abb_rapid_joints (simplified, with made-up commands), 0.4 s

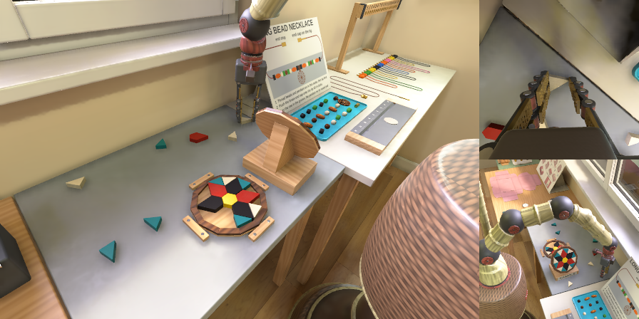R joints -17 40 28 73 0 38 41, 663 196 788, 0 1 -100, -41 -91 -1, 34. Torso joints 223. Camera 7 527 1202, 69 -33 -64, -39 -92 5
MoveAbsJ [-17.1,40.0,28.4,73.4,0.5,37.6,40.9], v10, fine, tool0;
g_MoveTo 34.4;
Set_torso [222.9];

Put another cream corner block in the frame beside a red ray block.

MoveAbsJ [-17.4,38.3,28.2,74.4,0.4,38.6,39.5], v50, fine, tool0;
g_MoveTo 32.4;
